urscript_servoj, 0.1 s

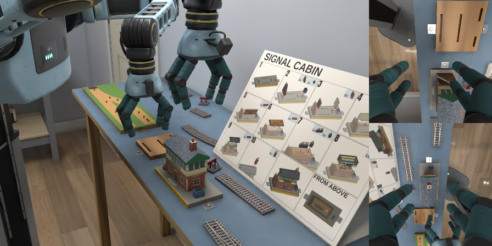R joints 116 37 -106 102 -69 88 31, 449 -129 1083, -3 -2 -100, -86 -51 4, 56, tips 19 -36 131, 19 36 131, -19 36 131, -19 -36 131. L joints 94 20 -99 120 -91 82 129, 320 1 968, 1 0 -100, 87 49 1, 69, tips 18 42 131, 19 -42 131, -19 -42 131, -19 42 131. Torso joints 733. Base. Camera 454 -816 1310, -4 92 -38, 100 5 -1
servoj([2.0184, 0.6469, -1.8462, 1.7874, -1.2085, 1.5331, 0.5375]) # right
rq_move(126) # right
set_thumb([0.019, -0.036, 0.131]) # right
set_index([0.019, 0.036, 0.131]) # right
set_middle([-0.019, 0.036, 0.131]) # right
set_ring([-0.019, -0.036, 0.131]) # right
servoj([1.6418, 0.3445, -1.7317, 2.0885, -1.5935, 1.4235, 2.2517]) # left
rq_move(99) # left
set_thumb([0.018, 0.042, 0.131]) # left
set_index([0.019, -0.042, 0.131]) # left
set_middle([-0.019, -0.042, 0.131]) # left
set_ring([-0.019, 0.042, 0.131]) # left
set_torso([0.733])
set_base([0.000, 0.000, 0.0000])

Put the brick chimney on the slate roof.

halt
